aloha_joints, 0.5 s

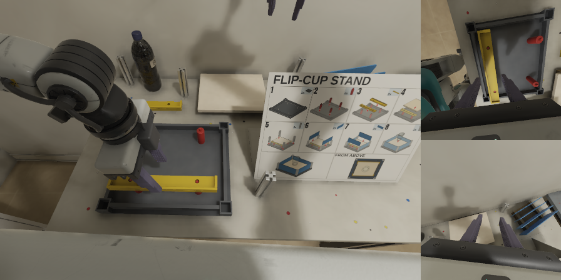R joints 112 16 -102 66 -101 82 -108, 683 -153 1122, 53 -21 -82, -38 -93 0, 50. L joints 110 45 -112 135 -85 69 -2, 309 131 939, 1 -10 -99, 100 3 1, 62. Torso joints 374. Base. Head 3 56. Camera 141 4 1330, 56 3 -83, 5 -100 0
[1.925, 0.782, -1.951, 2.356, -1.481, 1.205, -0.027, 0.49, 1.955, 0.280, -1.782, 1.148, -1.768, 1.427, -1.891, 0.39, 0.374, 0.000, 0.000, 0.000, 0.052, 0.979]

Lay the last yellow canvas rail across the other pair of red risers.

[1.936, 0.782, -1.936, 2.350, -1.454, 1.218, -0.037, 0.49, 1.954, 0.278, -1.782, 1.144, -1.768, 1.426, -1.893, 0.39, 0.374, 0.001, 0.000, 0.000, 0.051, 0.978]
